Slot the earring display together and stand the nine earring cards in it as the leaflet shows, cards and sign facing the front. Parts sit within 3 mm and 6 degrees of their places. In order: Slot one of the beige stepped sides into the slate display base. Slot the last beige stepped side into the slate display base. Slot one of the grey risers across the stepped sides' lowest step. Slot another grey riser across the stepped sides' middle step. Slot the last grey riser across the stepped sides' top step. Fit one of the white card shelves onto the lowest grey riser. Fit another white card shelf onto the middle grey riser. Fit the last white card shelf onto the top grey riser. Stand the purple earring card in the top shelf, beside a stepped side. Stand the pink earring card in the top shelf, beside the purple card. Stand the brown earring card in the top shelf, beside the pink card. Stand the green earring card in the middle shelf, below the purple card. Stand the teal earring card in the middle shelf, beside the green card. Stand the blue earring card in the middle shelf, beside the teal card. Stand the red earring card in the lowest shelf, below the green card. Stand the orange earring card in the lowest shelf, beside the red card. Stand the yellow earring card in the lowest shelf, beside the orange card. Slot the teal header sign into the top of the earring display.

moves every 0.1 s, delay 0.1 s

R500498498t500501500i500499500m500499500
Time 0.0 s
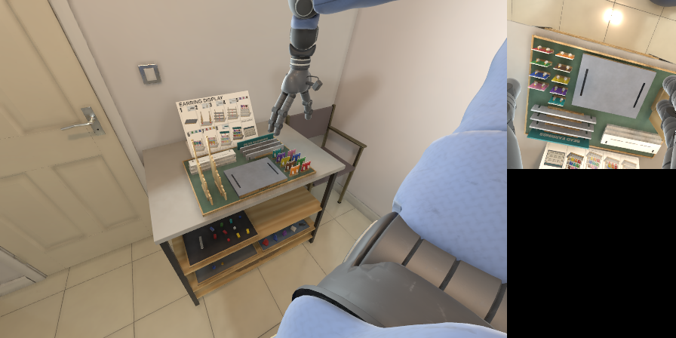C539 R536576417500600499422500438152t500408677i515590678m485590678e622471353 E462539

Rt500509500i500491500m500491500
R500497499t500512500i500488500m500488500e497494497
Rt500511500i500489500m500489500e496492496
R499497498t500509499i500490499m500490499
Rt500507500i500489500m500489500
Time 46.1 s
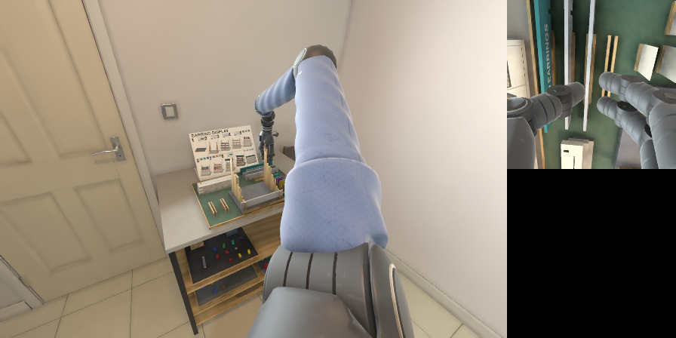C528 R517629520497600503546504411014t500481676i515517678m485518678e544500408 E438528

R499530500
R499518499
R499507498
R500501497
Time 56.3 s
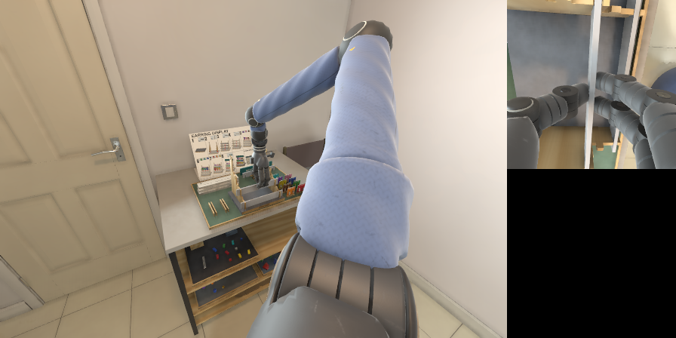C528 R508633461503600493546492411000t500488675i515510677m485510677e570488395 E438528

hold
Rt500518492i500484493m500484493
Rt500506498i500494498m500494498
Rt500499500i500501500m500501500
Rt500498500i500502500m500502500
Rt500497500i500503500m500503500
Rt500497500m500503500
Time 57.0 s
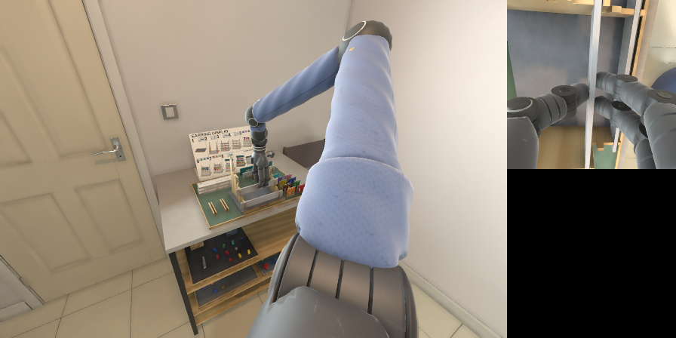C528 R508633461503600493546492411004t500486676i515512678m485512678e570488395 E438528

Ri500502500
Rt500499500i500503500m500503500
Rt500499500i500503500
Rt500498501m500502500
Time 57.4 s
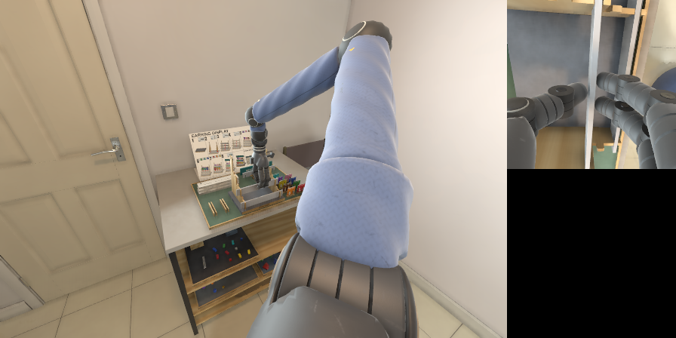C528 R508634461503600493546492411009t500484676i515515678m485515678e570488395 E438528

hold
Ri500501500
Rt500499500
Rt500499500
hold
R501496499
R500488499
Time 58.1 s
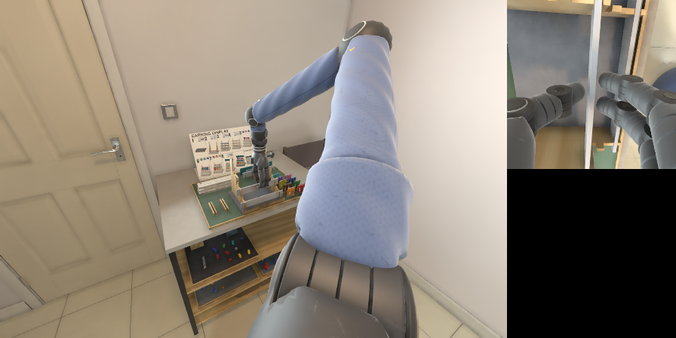C528 R508634461503600493546492411014t500481676i515517678m485517678e570488395 E438528

R499479501
R496476507501500501500
R493479516503500502500
R488486530504500502500
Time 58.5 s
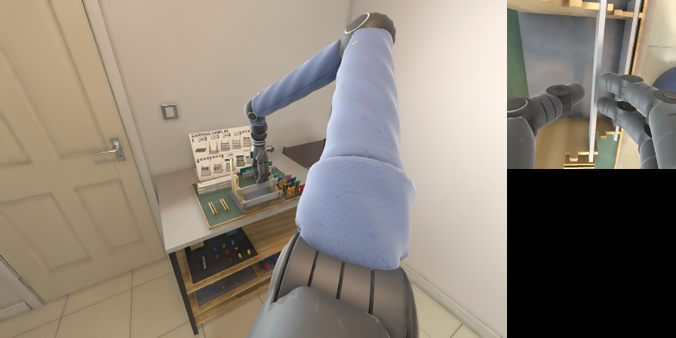C528 R507626464502600494546494411014t500481676i515517678m485517678e570485393 E438528

R483491541505500502500
R482498546505500502500
R483501547505500502500
R486504548505500503500
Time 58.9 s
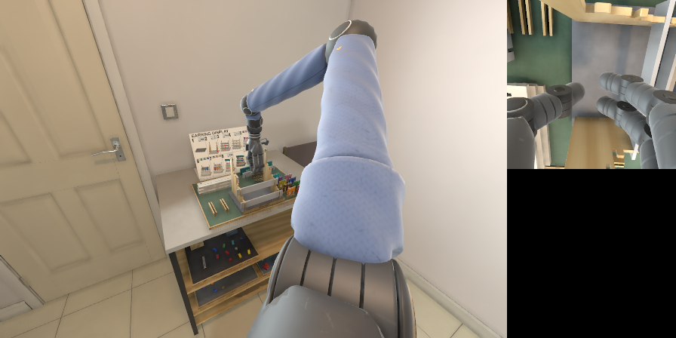C528 R500624482499600500546501411014t500481676i515517678m485517678e563488398 E438528

R490506549505499503500
R497510548506499502500
R504513548506500502500
R514516545506500503500
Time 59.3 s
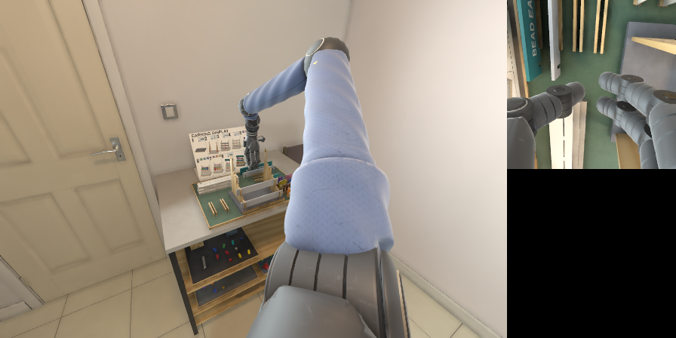C528 R496628504496600506546507412014t500481676i515517678m485517678e551496405 E438528

R524518541506500503500
R531518535507500503500
R533519530506500503500
R527516522505500503500
